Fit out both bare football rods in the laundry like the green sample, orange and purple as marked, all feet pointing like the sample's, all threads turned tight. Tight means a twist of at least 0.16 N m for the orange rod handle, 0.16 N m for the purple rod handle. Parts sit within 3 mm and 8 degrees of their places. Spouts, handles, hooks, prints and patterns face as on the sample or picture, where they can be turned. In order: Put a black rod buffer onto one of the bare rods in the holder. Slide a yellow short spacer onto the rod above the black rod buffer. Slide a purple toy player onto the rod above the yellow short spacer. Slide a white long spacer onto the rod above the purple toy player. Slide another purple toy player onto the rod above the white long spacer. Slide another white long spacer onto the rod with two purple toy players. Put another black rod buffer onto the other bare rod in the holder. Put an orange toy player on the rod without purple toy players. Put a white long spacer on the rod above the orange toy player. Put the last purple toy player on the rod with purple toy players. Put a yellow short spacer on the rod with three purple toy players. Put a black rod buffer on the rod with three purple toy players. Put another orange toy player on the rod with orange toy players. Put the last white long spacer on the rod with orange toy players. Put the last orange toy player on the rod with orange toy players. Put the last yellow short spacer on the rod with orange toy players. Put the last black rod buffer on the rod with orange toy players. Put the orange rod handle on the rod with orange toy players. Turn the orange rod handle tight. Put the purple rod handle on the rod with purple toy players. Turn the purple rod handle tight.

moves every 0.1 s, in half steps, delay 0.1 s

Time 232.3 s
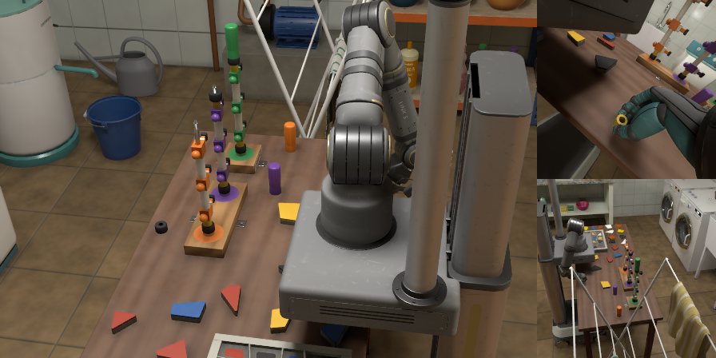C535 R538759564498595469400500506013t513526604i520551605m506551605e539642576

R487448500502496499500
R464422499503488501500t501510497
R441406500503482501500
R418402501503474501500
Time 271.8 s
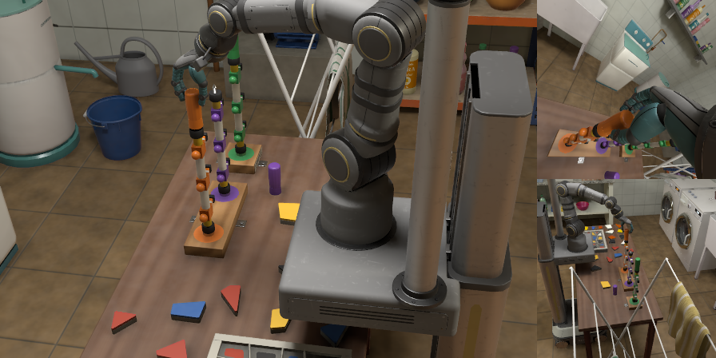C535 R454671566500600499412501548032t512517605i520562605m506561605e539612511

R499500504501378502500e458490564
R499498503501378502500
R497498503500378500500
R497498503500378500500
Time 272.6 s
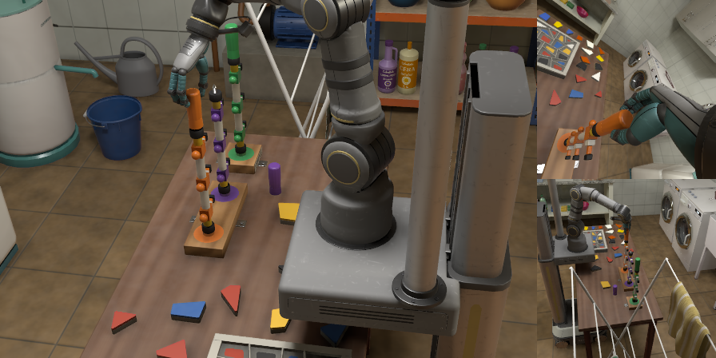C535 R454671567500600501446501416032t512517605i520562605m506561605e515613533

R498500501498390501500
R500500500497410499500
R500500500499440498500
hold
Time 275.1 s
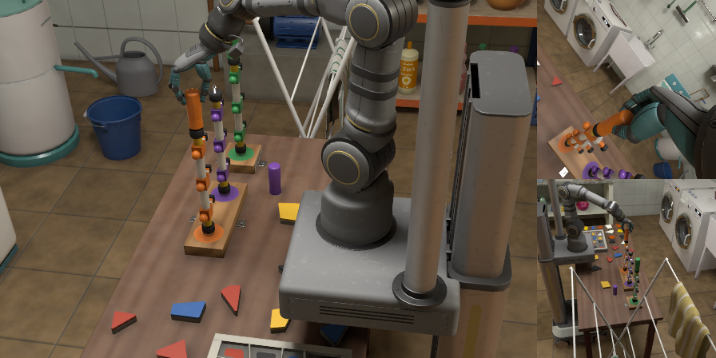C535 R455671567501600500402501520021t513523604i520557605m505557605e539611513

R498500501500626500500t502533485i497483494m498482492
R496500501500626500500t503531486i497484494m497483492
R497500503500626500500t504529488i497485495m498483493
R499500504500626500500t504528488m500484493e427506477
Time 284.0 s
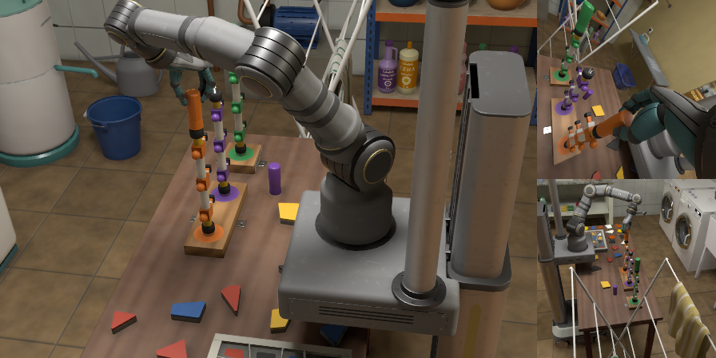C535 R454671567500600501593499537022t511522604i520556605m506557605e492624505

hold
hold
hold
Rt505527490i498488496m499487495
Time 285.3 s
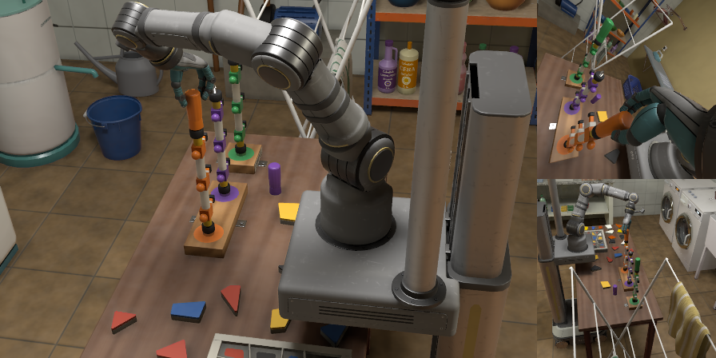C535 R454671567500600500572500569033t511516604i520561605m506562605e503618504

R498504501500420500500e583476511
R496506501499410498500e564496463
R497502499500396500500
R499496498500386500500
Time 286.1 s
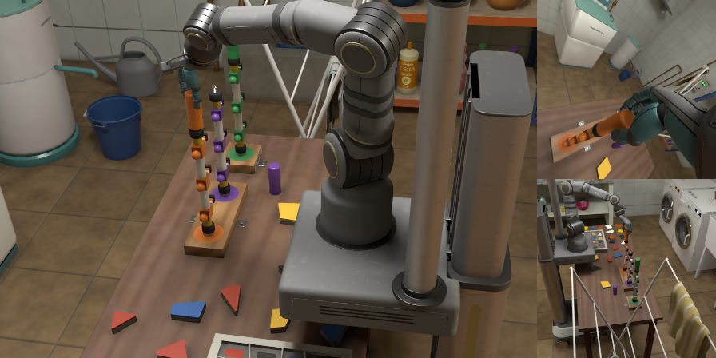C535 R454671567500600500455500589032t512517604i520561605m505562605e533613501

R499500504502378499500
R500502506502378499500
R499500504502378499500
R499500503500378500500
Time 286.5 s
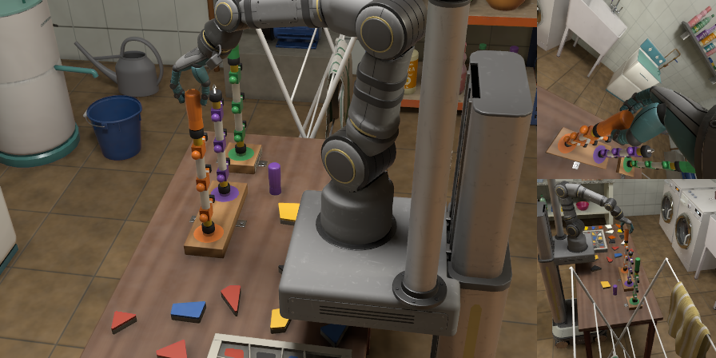C535 R455671567501600500404501527032t512517604i520561605m505562605e539611515

R499500503501378502500
R499500503501378502500
R499500503501378502500
R499500503500378500500
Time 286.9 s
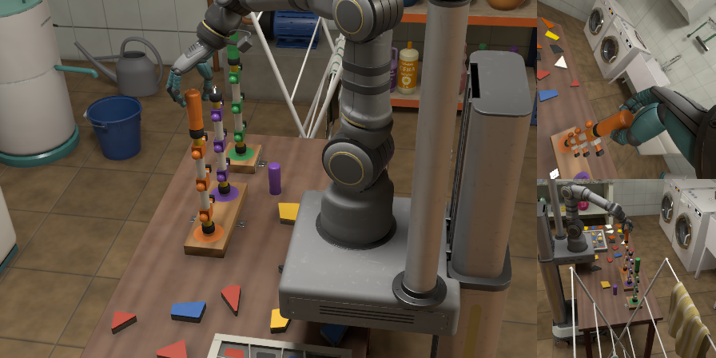C535 R454671567500600500411500454032t512517604i520561605m505562605e526610526

R498500501500378500500
R498500501500378500500e415530557
R500500500499380498500
R501500502497394499500
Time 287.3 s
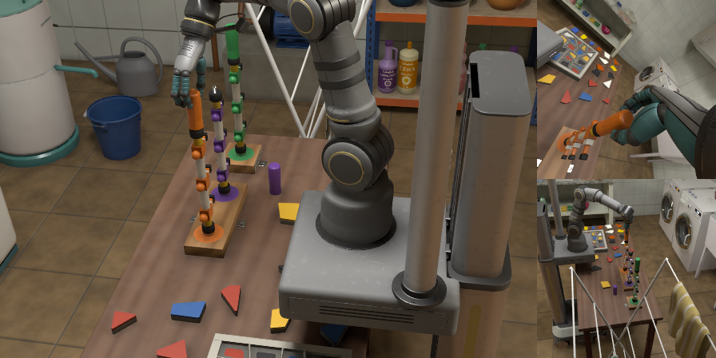C535 R454671567500600501466501406032t512517604i520561605m505562605e510615536

R501500502497416499500
R500500500498446501500
R500500500500474500500
hold
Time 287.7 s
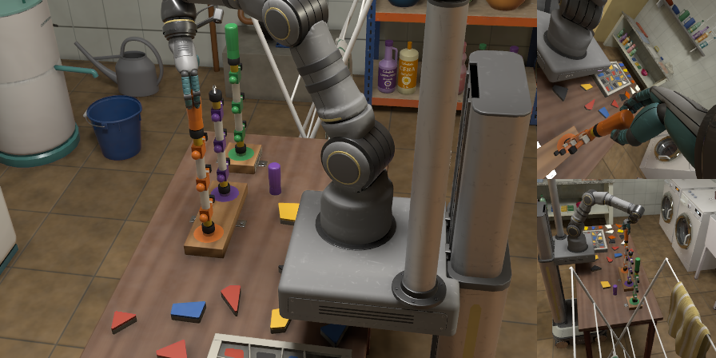C535 R454671567500600500512500401032t512517604i520561605m505562605e504618539

hold
Rt500501500i500499500m500498500
R500500500500504500500t500505500i500496500m500495500
R500500500500508500500m500495500
R500500500500516500500i500496500m500495500
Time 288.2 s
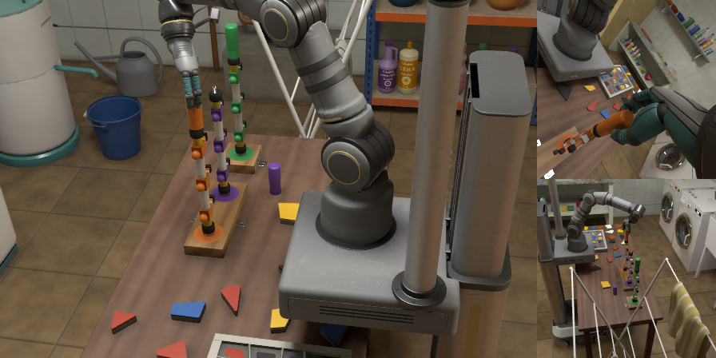C535 R454671567500600500514500401027t512519604i520559605m505559606e504619539

R498498501500532500500t501500500i500501500m500499499
R499500503500552500500t502514497i499494499m500493497
R499500503500582500500t503528490i498487496m499486494
R501500502500608500500t504537482i497481493m499481491
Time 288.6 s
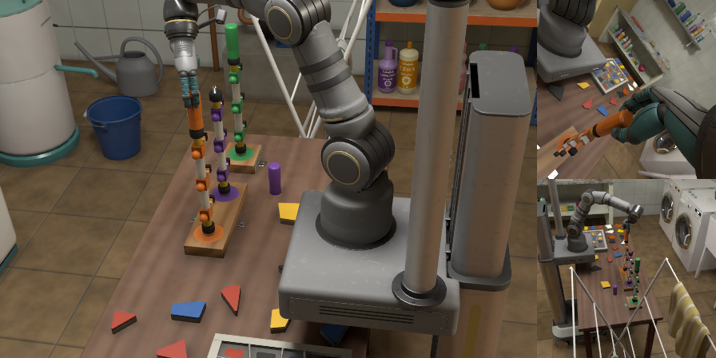C535 R454671567500600500492500400023t513522604i520558605m505558605e508616537

R500498500500624500500t504535483
R500498500500630500500t504535482i497480493m500480491
R500498500500630500500i498480493
R500498500500630500500m499480491
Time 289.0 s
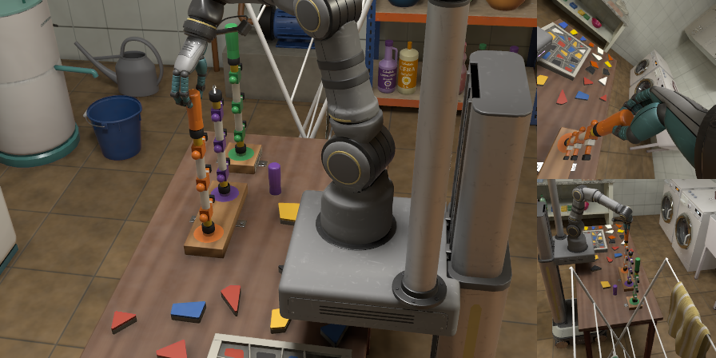C535 R454671567500600500426500433022t513523604i520557605m507557605e524611527

R500500500500630500500
R500500500500630500500
R498500501500630500500t505535483i496482494
R498498501502628499500
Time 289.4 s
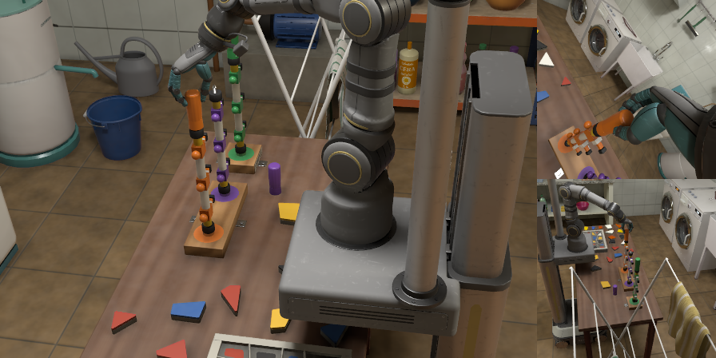C535 R455672567501600499400501507021t512523604i521556605m507557605e539611515

R498498501502628499500t506533484i497482494m498480491
R499498503503630501500e466510427
R497500503501630502500
R497500503500630500500t505532485i496483494m497481491
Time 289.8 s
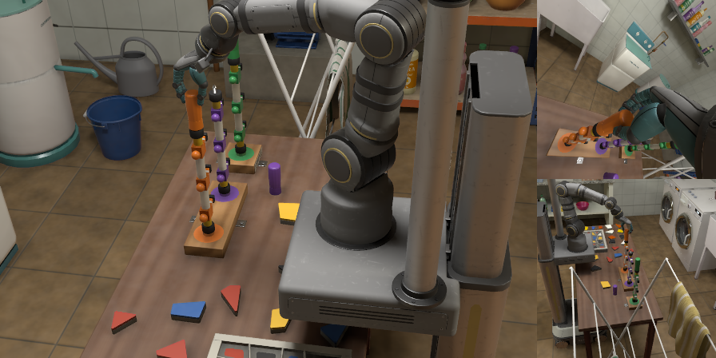C535 R455671567500600500434500576021t512523604i522556605m508557605e535613503

R497500503500630500500t505531486i496484494m496481492e423498504
R497500503500628500500m497482492
R499500503500610500500i497485495m498483493
R499500503500584500500
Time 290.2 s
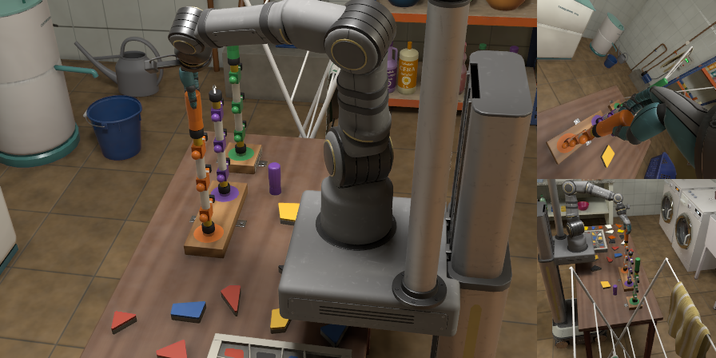C535 R454672567501600500507500600021t513522604i520556605m505556605e523612508

R499498503501550502500
hold
Rt504532485i498484494
hold
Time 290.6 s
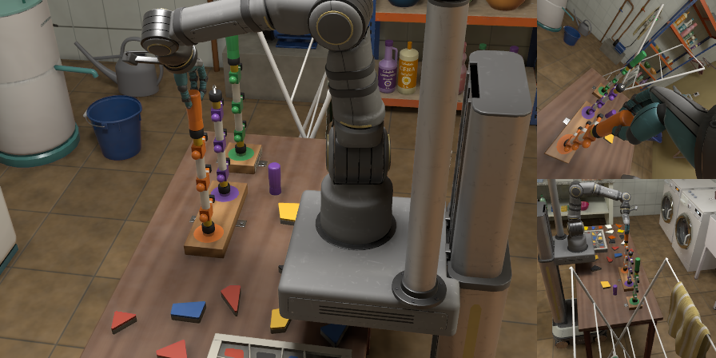C535 R454672567500600501536499593021t513522604i519556605m504556605e521611519

hold
Rt502517495i499492498m500492497
R499500503500496500500t500501500i500500501m500500501
R501500502500488500500t500499500i500501500m500501500
R501500502499474498500t500499500i500502500m500502500
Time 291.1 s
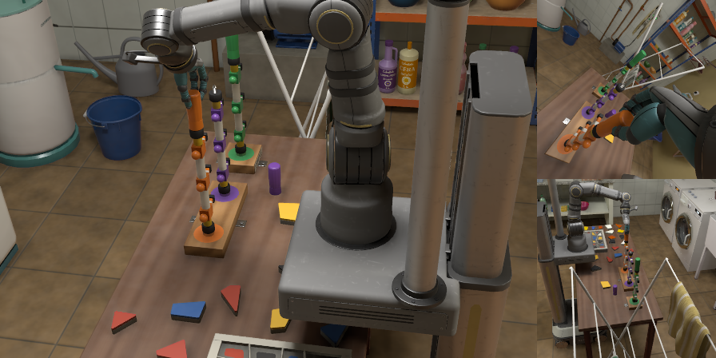C535 R454672567500600500536500593023t513521604i519557605m504556606e521611519

R501500502499448498500t500499499i500502499m500502499
R499500503500422500500t500499500i500503500m500503500
R501498502500400500500t500497500i500504500m500503500
R501496502501386502500t500497500i500502500
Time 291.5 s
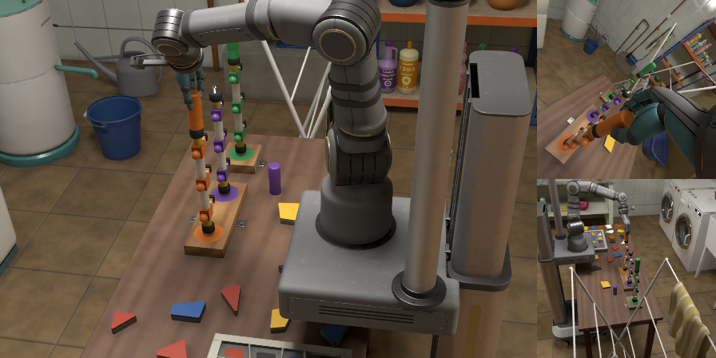C535 R454672567501600500509500600028t514518604i519559605m504559605e524612506

R501498502500378500500i501500500
R499498503500376500500t500499500i500499500m501501500
R499500504500376500500t499501500
R499500504500376500500
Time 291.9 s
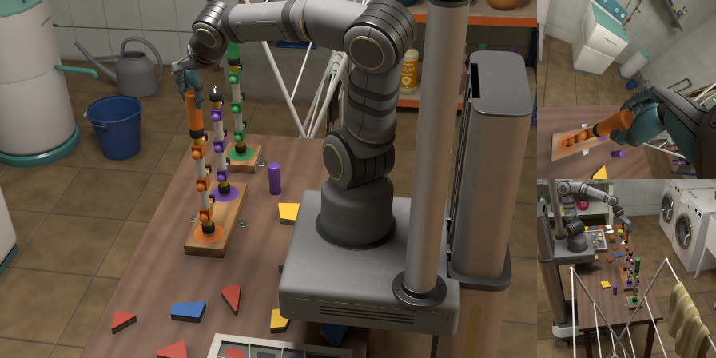C535 R454671566500600500434500575033t513516604i520561605m504561605e538612506

R499502504500376500500
R499502504500376500500
R499500504501376502500i501500500
R499498504501374502500
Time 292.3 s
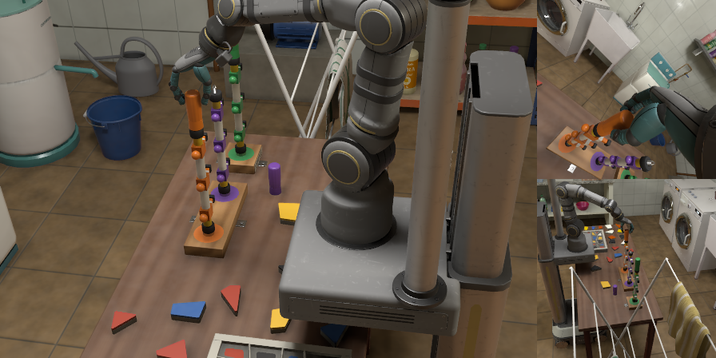C535 R455672567501600499400501509032t513517604i519561605m505561605e537610519

R499498503501374502500
R497500503501374502500
R496500501501376502500
R498502501500376500500
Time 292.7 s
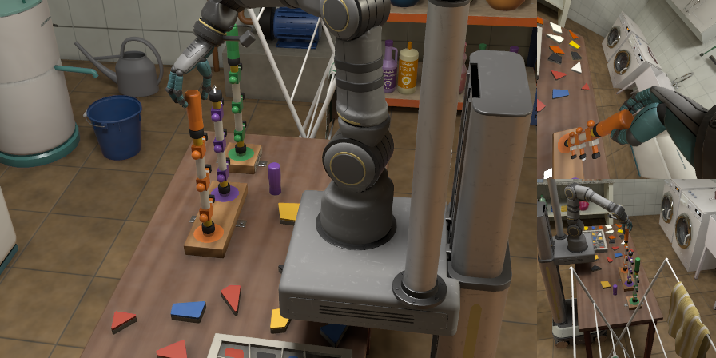C535 R454671567500600500422500437032t513517604i520561605m505561605e520611529

R500502500500376500500
R501502502499378498500e426534549
R500500500499396498500
R500498500497420499500
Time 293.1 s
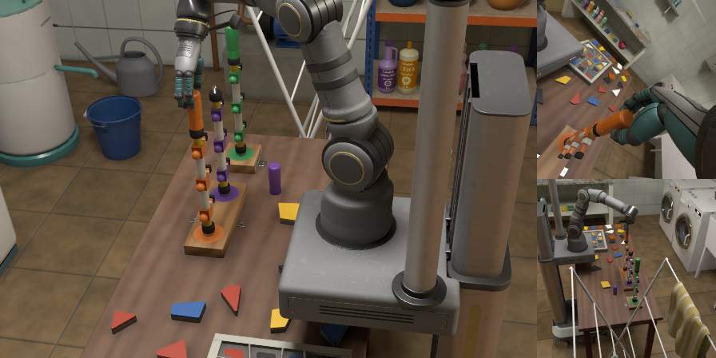C535 R454672567500600501487501401032t513517604i520561605m505561605e506617537

R500498500498452501500
R500500500
hold
hold
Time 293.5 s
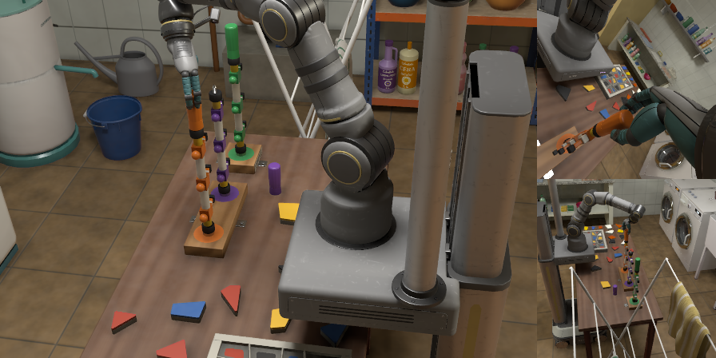C535 R454671567500600500515500401032t513517604i520561605m505561605e503619539

Rt500502500i500497500m500497500
R500500500502504499500t500505500i500495500m500495500
R500500500502508499500m500495500
R500500500500516500500t500504500i499500500m500494500
R501500502500532500500t501506499i499496499m500496498
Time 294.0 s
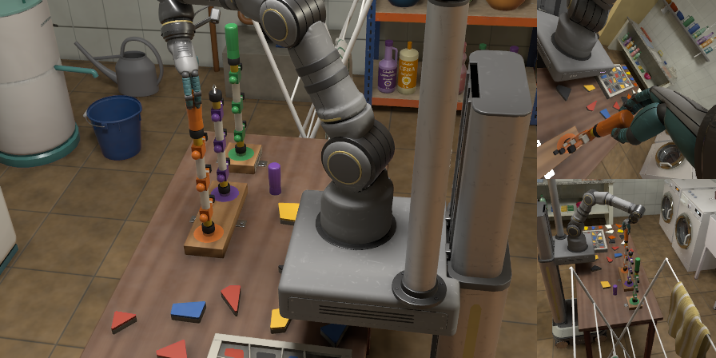C535 R454671567500600500513500401025t512520604i521558606m505558606e504618538

R499500503500552500500t502521494i498489497m500490496
R499500503500580500500t504533486i498482494m500484492
R501498502500602500500t504533485i498482494m500483492
R501498502500616500500t504534484i497480493m499481491
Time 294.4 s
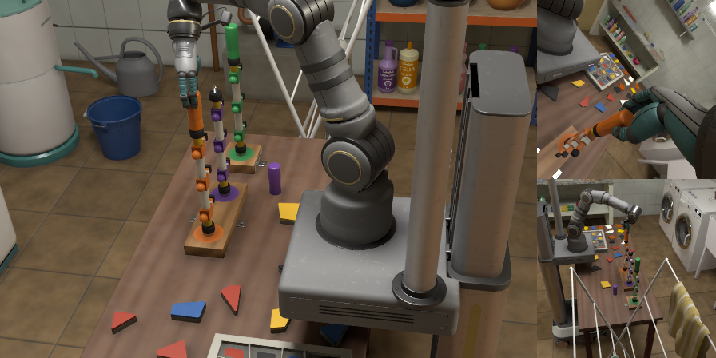C535 R454672567500600500477500403022t513522604i521557605m506557605e511615535

R500498500500622500500t504536482m498480490
R500498500501624502500
R498498501501624502500i497480492
R497500503500622500500i497479492m502481491
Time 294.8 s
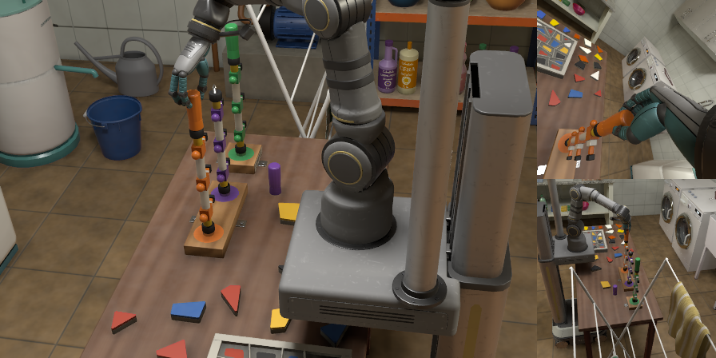C535 R455672567500600500417500444021t513523604i520557605m502556605e527610525

R497500503500622500500
R499500503500622500500t503535483m502482492
R499500503501622502500
R499498503501622502500t503534484i499480493
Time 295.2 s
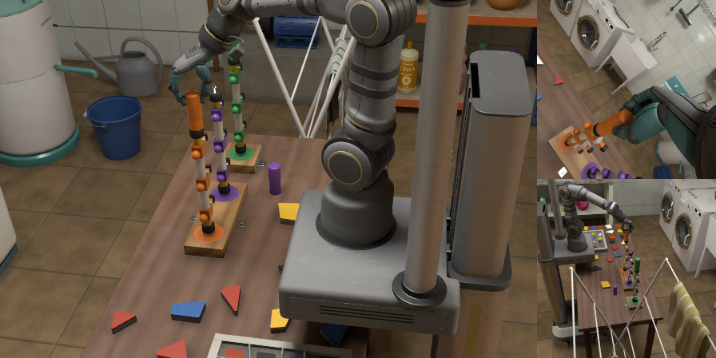C535 R455672567501600500400501507021t513523604i519557605m504556605e538610517

R499498503501624502500t502533485m501482492
R499500503500624500500
R499500503500624500500t502532485i497482493m501483492
R499500503501624502500t502530486i496483494m500483492e435502481
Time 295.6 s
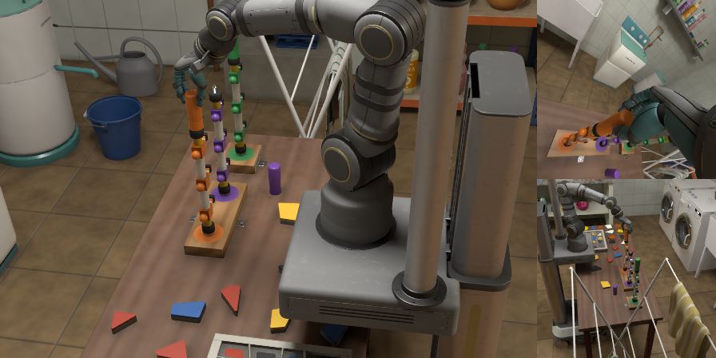C535 R454672567501600500439500579021t513523604i522556605m504556605e535612504

R499500503501624502500t502529488i496484495m500484493
R499502503501622502500t502528488i496485495m500485493
R499502503498620501500t502528489m500485494
R499498503499616503500t503527489m499486494e453500679
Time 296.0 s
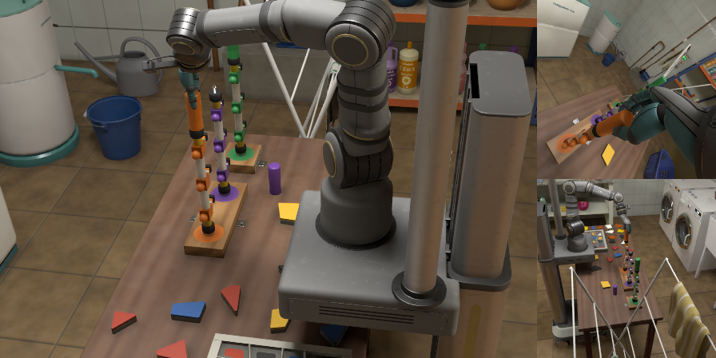C535 R454672567501600500510500600022t512522604i521556605m506556605e524611512

R499498504501614502500t503528489m499485494
R501500502503600501500
R501500502502584499500
R501500502499556498500
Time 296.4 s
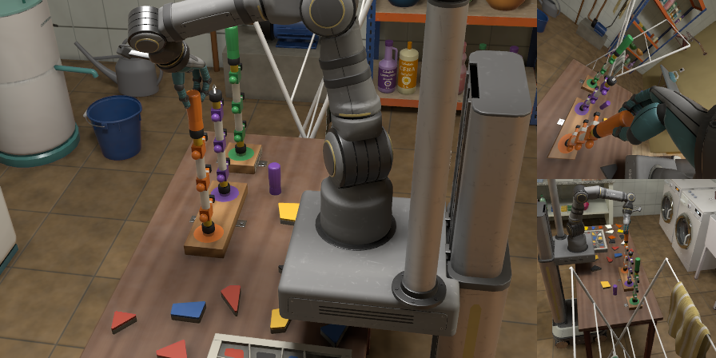C535 R454672567499600500564500577022t511522604i520555605m505556605e517614536

R501500502497530499500
Rt504528489i498487495m500486494
R500500500500502500500
hold
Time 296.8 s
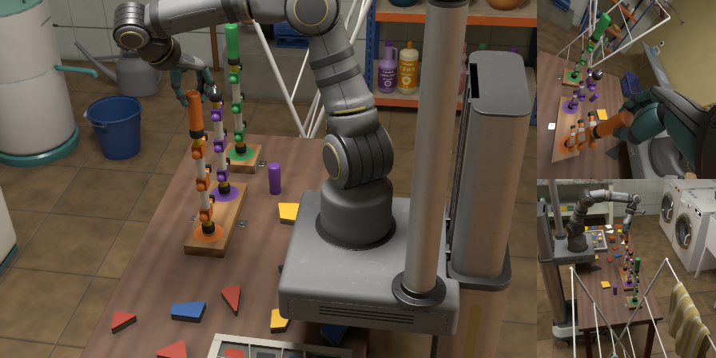C535 R454672567500600500581500558022t511522604i520555605m505556605e512617542

Rt505529488i498486495
Rt505527490i498487496m499487494
Rt502513497i499494499m500494498
R501500502500498500500t499500500i499500500m500500501
